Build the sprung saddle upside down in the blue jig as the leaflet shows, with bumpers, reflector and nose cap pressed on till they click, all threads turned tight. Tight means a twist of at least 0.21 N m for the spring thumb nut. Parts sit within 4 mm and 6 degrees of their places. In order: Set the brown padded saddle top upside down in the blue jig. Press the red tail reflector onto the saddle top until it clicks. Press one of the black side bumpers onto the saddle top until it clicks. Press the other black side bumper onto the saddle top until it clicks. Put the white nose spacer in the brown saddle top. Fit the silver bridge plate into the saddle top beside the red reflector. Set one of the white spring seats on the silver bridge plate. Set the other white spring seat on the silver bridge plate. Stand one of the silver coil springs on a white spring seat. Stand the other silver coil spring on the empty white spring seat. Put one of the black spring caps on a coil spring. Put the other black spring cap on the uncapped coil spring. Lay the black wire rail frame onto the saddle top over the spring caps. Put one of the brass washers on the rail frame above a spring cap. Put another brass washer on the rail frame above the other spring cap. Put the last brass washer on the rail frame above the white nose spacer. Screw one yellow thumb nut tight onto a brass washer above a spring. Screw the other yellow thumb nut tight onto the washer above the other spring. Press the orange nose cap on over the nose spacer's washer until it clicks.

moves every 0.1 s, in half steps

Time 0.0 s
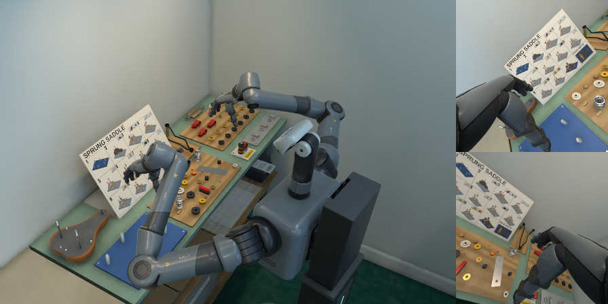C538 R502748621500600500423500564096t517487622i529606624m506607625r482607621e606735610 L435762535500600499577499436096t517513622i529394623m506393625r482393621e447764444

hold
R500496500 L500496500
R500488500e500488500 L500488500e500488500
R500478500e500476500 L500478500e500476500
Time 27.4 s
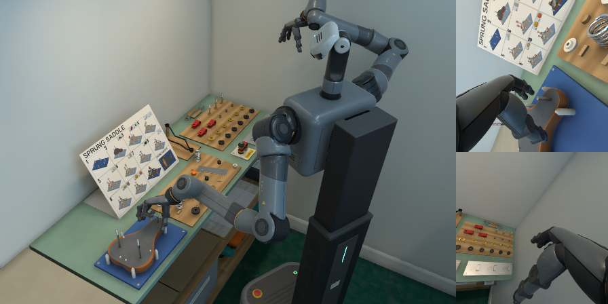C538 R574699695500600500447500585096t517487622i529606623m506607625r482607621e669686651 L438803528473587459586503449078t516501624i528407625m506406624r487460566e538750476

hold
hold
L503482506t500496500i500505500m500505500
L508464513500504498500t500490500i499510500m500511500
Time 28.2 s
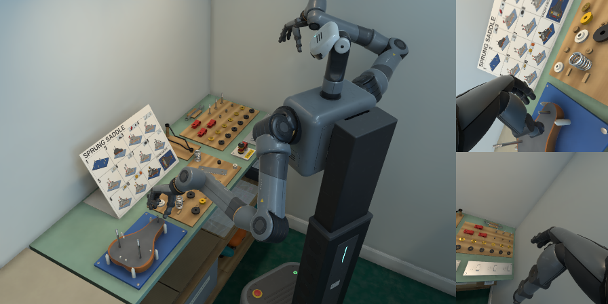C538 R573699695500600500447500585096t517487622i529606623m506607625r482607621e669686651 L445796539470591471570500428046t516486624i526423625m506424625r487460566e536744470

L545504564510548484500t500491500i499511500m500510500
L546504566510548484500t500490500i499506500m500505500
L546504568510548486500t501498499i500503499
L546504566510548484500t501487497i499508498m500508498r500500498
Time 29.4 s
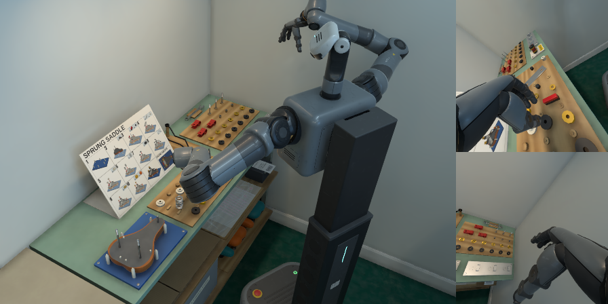C538 R573699695500600500447500585096t517487622i529606623m506607625r482607621e669686651 L475800583495600500466498406025t517474624i525433625m506432625r487460567e483712481

L530518554498538486500
L524530541498530488500
L515534524499516492500
L506528511
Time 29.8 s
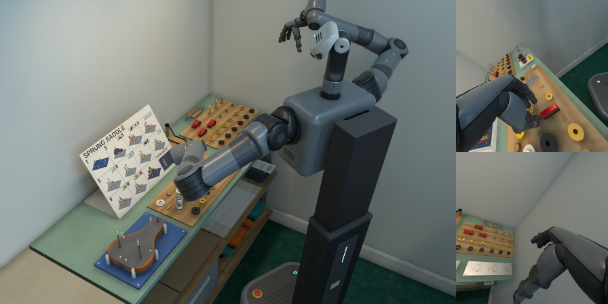C538 R573699695500600500447500585096t517487622i529606623m506607625r482607621e669686651 L480806591502600499450500413026t517475624i525432625m506432625r487460567e478721492

L501520504
L500510502
hold
hold
hold
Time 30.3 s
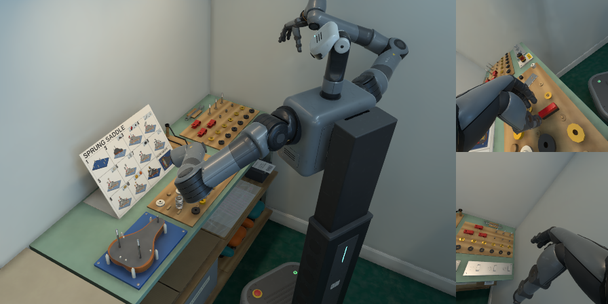C538 R573699695500600500447500585096t517487622i529606623m506607625r482607621e669686651 L480809591502600499450500413026t517475624i525432625m506432625r487460567e478724493

L511512492t500496499i500502499m500502499
L522524485502502502500t500492498i500504499m500504499r500500498
L524528485t500497500i500501500m500501500r500499500
L519524489t500495499i500502500m500502499r500500499
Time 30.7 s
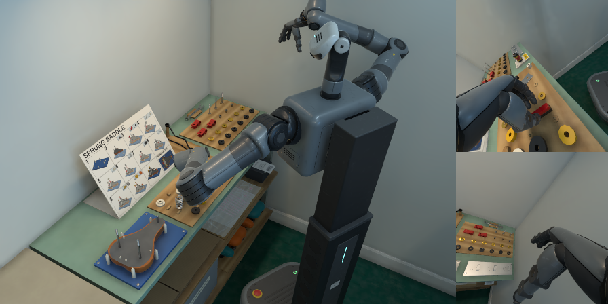C538 R573699695500600500447500585096t517487622i529606623m506607625r482607621e669686651 L484813589501600500449501414018t517469623i525435624m506435624r487460566e480725491

L509522495t501492498i500503499m500503498r500500497
L504518499t500502500i500500501m500500501r500500501
L500510500t500505501m500499501
L500504500t499508502i500498501
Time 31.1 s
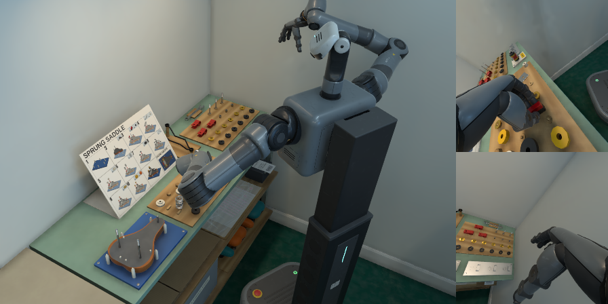C538 R573699695500600500447500585096t517487622i529606623m506607625r482607621e669686651 L485816588501600500449500414017t517469623i525435625m506435624r487460566e481727491

Lt500504501
L500500500t500498500i500505499m500503500
Lt500494500i499506500m500505500
Lt500495500
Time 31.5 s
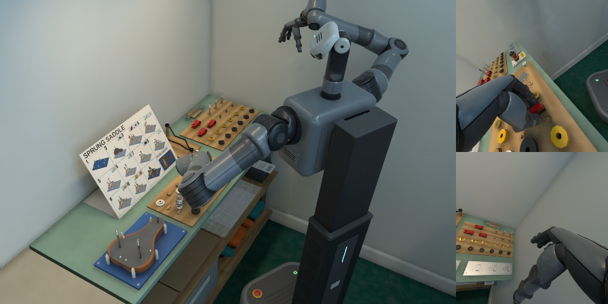C538 R573699695500600500447500585096t517487622i529606623m506607625r482607621e669686651 L485817588501600500449500414016t517470623i525438625m506437625r487460567e481727491

Lt500496500i500505500m500505500
Lt500496500i499506500m500505500
Lt500501500i500501500m500505500
Lt501493498i500504499m500502499r500500499
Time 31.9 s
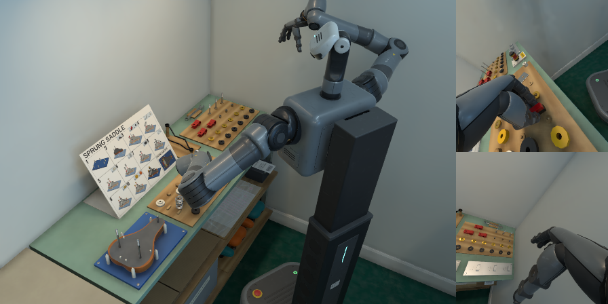C538 R573699695500600500447500585096t517487622i529606623m506607625r482607621e669686651 L485816589501600500449501414010t517468624i524442626m506442625r487460567e481727491

Lt502479493i499510496m500507496r500500497
Lt504467485i499516493m500512492
Lt505465483i499518491m500515491r500500497
Li498519491m500516491r500500497
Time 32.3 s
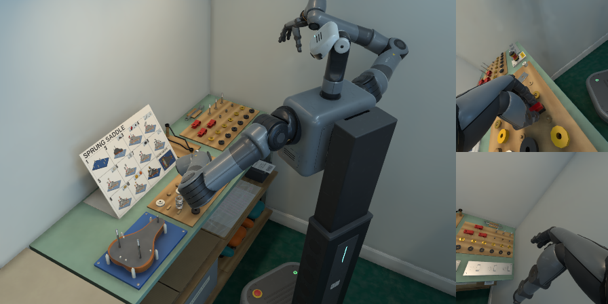C538 R573699695500600500447500585096t517487622i529606623m506607625r482607621e669686651 L485817588501600500449501414006t516465623i524442625m506442624r487460564e481727491

Lt505467484r500500497
Li498520492r500500497
Lr500500497
hold
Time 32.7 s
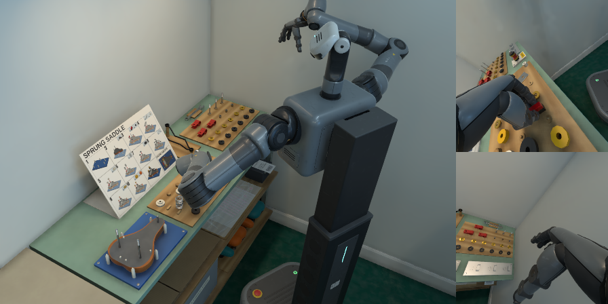C538 R573699695500600500447500585096t517487622i529606623m506607625r482607621e669686651 L485817588501600500449501414006t516465623i524442625m506442624r487459560e481727491

L500498500r500499497
L500486500
L500470498
L497456496m500516492r500499499
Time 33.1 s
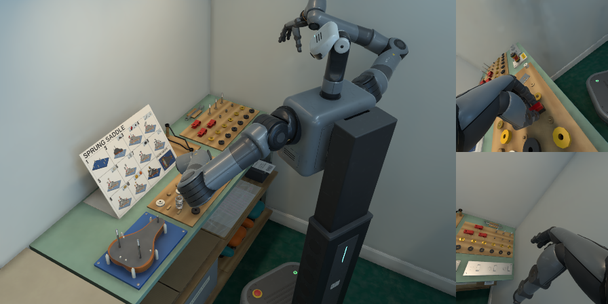C538 R573699695500600500447500585096t517487622i529606623m506607625r482607621e669686651 L485813588501600500450500414006t516465623i524442625m506442624r487459558e480725491

L495446493500498500500
L487444482500492500500
L482450472500482500500
L477462463500466500500e515436462
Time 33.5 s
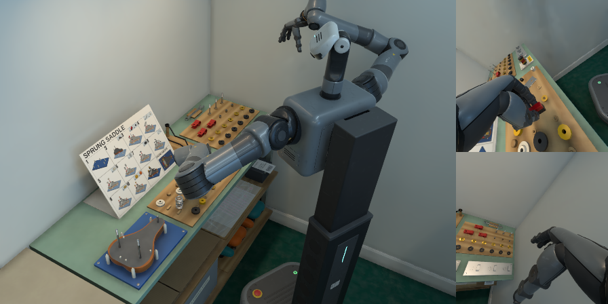C538 R573699695500600500447500585096t517487622i529606623m506607625r482607621e669686651 L482802585501600500456500410006t516465623i524442625m506442624r487458557e480713486

L472472457500452500500e530452453
L469482452502446500500e549478443
L464488446502446500500e571510430
L460492441500444500500e585534432
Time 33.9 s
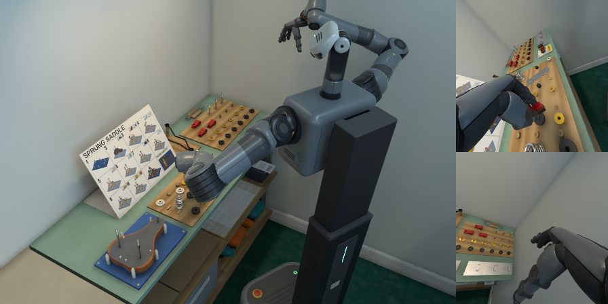C538 R573699695500600500447500585096t517487622i529606623m506607625r482607621e669686651 L476797575501600501492501400006t516465623i524442625m506442624r487458557e490707474

L457494439500444502500
L457494439500444502500
L457494439500444502500
L457494439500444502500
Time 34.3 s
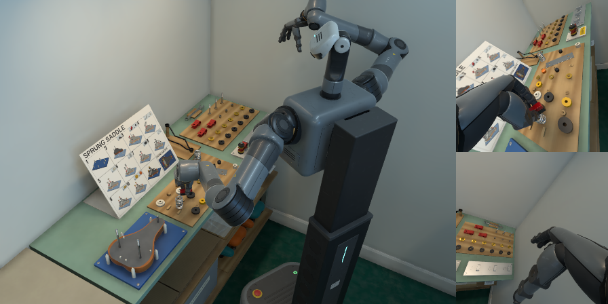C538 R573699695500600500447500585096t517487622i529606623m506607625r482607621e669686651 L466795562500600502533502406006t516465623i524442625m506442624r487458557e510717463

L459494439500444500500
L459494439500444500500
L459494439500444502500
L460494441500444502500
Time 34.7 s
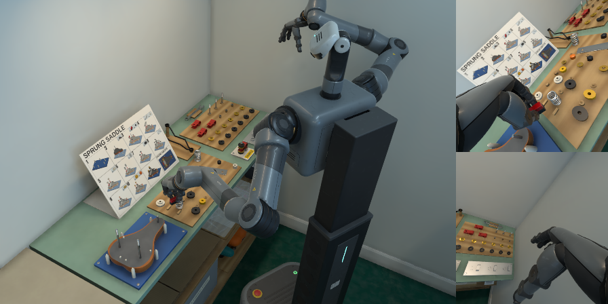C538 R573699695500600500447500585096t517487622i529606623m506607625r482607621e669686651 L457793549499600503569503427006t516465623i524442625m506442624r487458557e528727461

L460494441500444500500
L460496441500444500500
L460496441498444502500
L460496441498444502500
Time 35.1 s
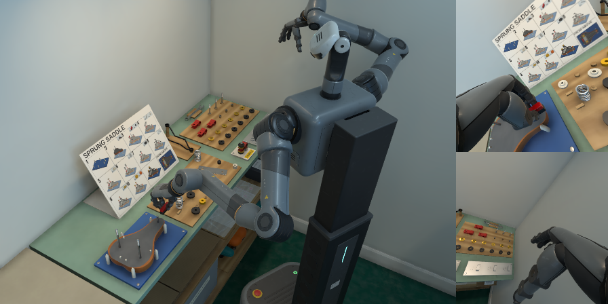C538 R573699695500600500447500585096t517487622i529606623m506607625r482607621e669686651 L448792536497600502592503462006t516465623i524442625m506442624r487458557e538737465

L460494441498444502500
L460494441498444500500e502540528
L460494443498444500500t506467485i498521491r500499499e492536527
L460496441498444500500
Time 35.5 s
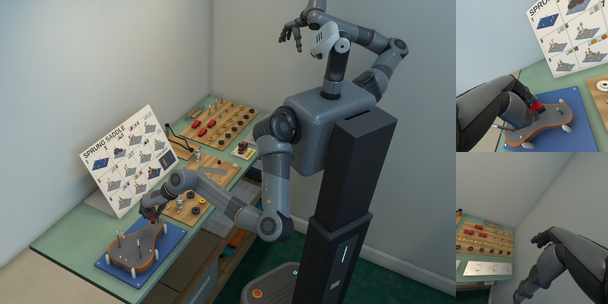C538 R574699695500600500447500585096t517487622i529606623m506607625r482607621e669686651 L439790523496600500600504502006t516465623i524442625m506442624r486458557e539745471

L460496443498444502500
L460494443498444502500
L460494443500444500500
L460496443500444500500e456526530
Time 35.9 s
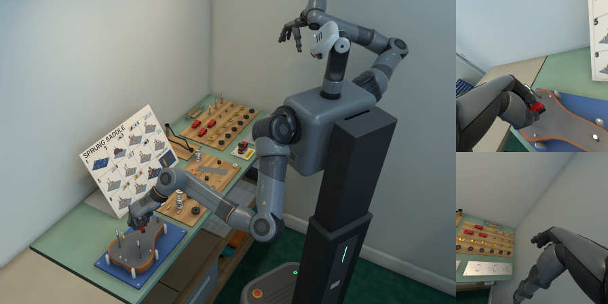C538 R573699695500600500447500585096t517487622i529606623m506607625r482607621e669686651 L430788511495600498590505542006t516465623i524442625m506442624r486457556e534752479

L460496443498444500500e450520531
L462498445498444500500e448520535
L465506450498446500500e447518538
L470518458498450500500e451516537
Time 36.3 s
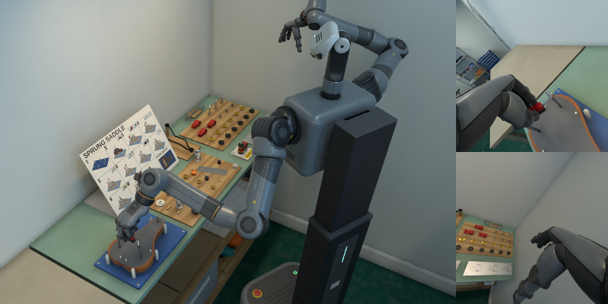C538 R573699695500600500447500585096t517487622i529606623m506607625r482607621e669686651 L422788498496600496566505575006t516465623i524442625m506442624r486457556e523756486

L475528465498456500500e458512534
L482544474498474500500e477508523
L487556482e493504511
L493550491
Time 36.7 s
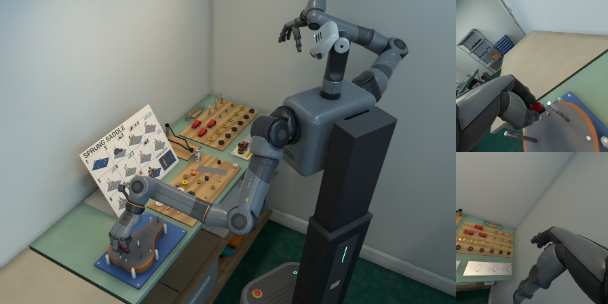C538 R573699695500600500447500585096t517487622i529606623m506607625r482607621e669686651 L417797492497600495549506587006t516465623i524442625m506442624r486457556e518758491

L497536496
L500522500
L502512502
hold
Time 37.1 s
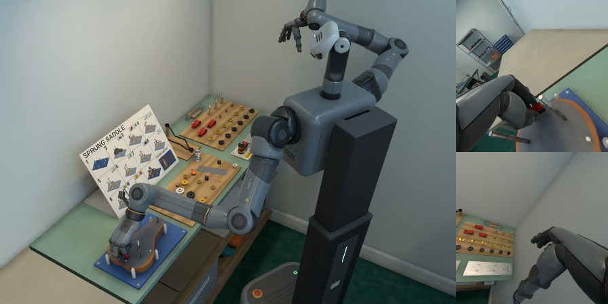C538 R573699695500600500447500585096t517487622i529606623m506607625r482607621e669686651 L417802492497600495549506587006t516465623i524442625m506442624r486457556e518759492

Lt507467484i498521490
hold
hold
L500504500503498504500
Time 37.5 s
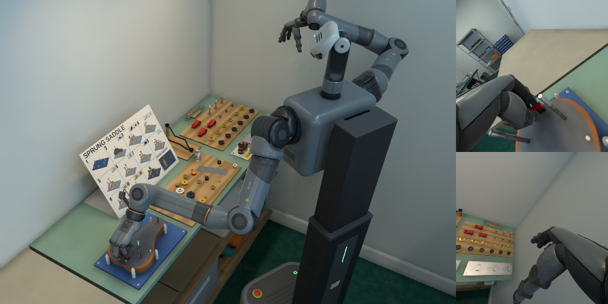C538 R573699695500600500447500585096t517487622i529606623m506607625r482607621e669686651 L417802492497600495549506587006t517465623i524443625m506442624r486457556e518759492

L498508500505498505500
L500508500503498504500
L500506500
L500506500
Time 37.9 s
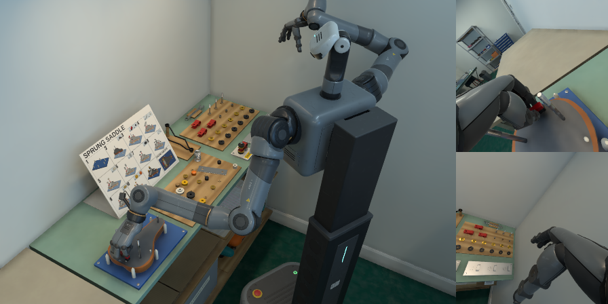C538 R573699695500600500447500585096t517487622i529606623m506607625r482607621e669686651 L417804492494600496547506588006t517466623i524443625m506443624r486457556e519760492

hold
hold
hold
hold
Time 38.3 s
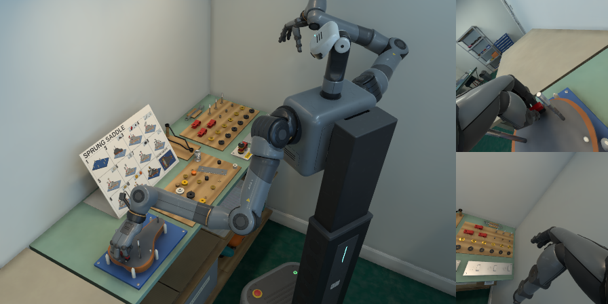C538 R574699695500600500447500585096t517487622i529606623m506607625r482607621e669686651 L417804492494600496547506588006t517466623i524443625m506443624r486457556e519760492

L498508500499500494500
L496512501498500488500
L496516501499500490500t505466484m500514493
L498518500
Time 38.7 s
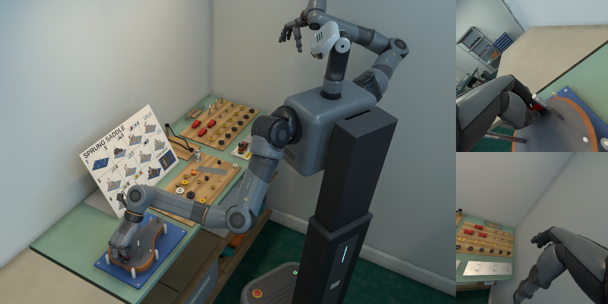C538 R574699695500600500447500585096t517487622i529606623m506607625r482607621e669686651 L416805492499600495548505588006t517466623i524443625m506443623r486457556e516759493

L502520500
L502524498
L502530498
L500530498t505466483i498519492m500516492
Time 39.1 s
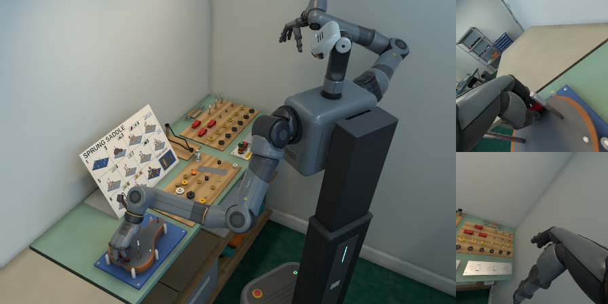C538 R574699695499600500447500585096t517487622i529606623m506607625r482607621e669686651 L416806492499600495548505588006t517465623i524443625m506442624r486457556e516759494

hold
L500524500
L500516500
L500506500
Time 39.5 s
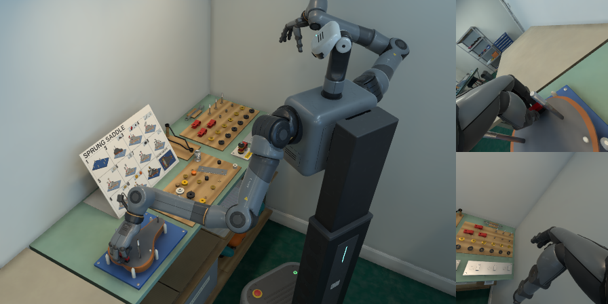C538 R574699695499600500447500585096t517487622i529606623m506607625r482607621e669686651 L416806492499600495548505588006t516465623i524442625m506442624r486457556e516759494

L500500500
L500496500
L500494500
hold
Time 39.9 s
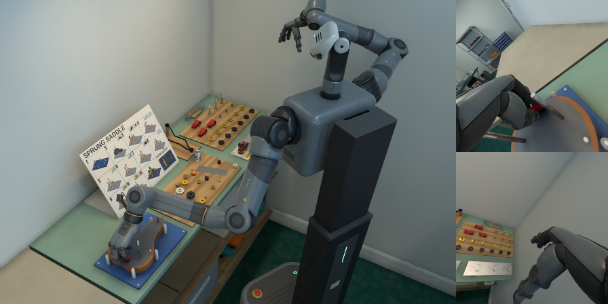C538 R573699695500600500447500585096t517487622i529606623m506607625r482607621e669686651 L416806492500600495548504588006t516465623i524442625m506442624r486457556e516760493

hold
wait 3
Lt504474489i499515494m500513494
Lt501491497i500505498m500505498
Lt500501500i500499500m500499500
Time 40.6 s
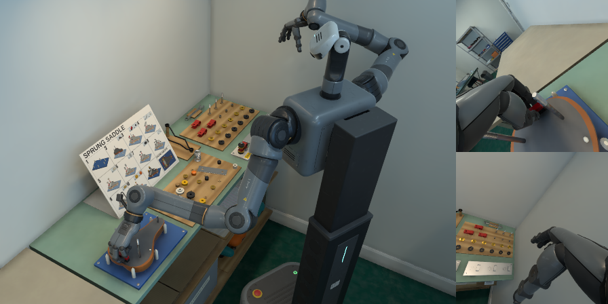C538 R573699695500600500447500585096t517487622i529606623m506607625r482607621e669686651 L416805492500600495548504588007t516466623i524442625m506442625r486457556e516759493

Lt500501500i500499500m500499500
Lt500501500i500498500m500498500
Lt500501500i500498500m500498500
L502498500t500503500i500496500m500496500
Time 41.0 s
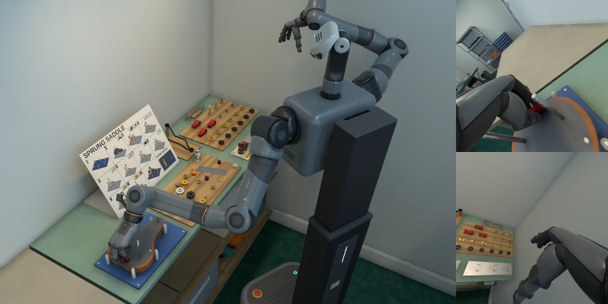C538 R573699695500600500447500585096t517487622i529606623m506607625r482607621e669686651 L416805492500600495548504588012t516468623i525440625m506439625r486457556e516759493

Li500497500
Lt500501500i500497500m500499500r500501502
Lr500502506
Lt501499500i500500499r500503506
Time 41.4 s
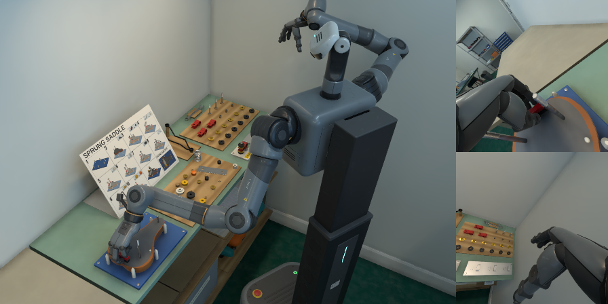C538 R573699695500600500447500585096t517487622i529606623m506607625r482607621e669686651 L416805492500600495548504588017t516470623i525436625m506437625r487458558e516759493

L500500500r500502507
Lr500501505
Lr500500504
hold
